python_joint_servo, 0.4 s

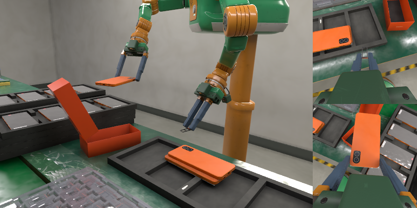R joints 85 9 -118 93 -124 31 -137, 380 102 189, 26 53 -81, 90 -44 1, 75. L joints 8 60 -104 117 -34 -87 144, 178 287 69, 54 35 -76, 56 -83 2, 16. Torso joints 901. Camera 317 968 331, -5 -96 -27, -100 5 1
right.servo_j([1.491, 0.152, -2.056, 1.623, -2.167, 0.541, -2.398])
right.gripper.move(0.075)
left.servo_j([0.134, 1.049, -1.820, 2.045, -0.596, -1.524, 2.505])
left.gripper.move(0.016)
torso.move(0.901)

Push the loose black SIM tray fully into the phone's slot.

right.servo_j([1.422, 0.176, -2.040, 1.620, -2.286, 0.572, -2.313])
right.gripper.move(0.064)
left.servo_j([0.225, 1.245, -1.869, 2.227, -0.733, -1.312, 2.314])
left.gripper.move(0.009)
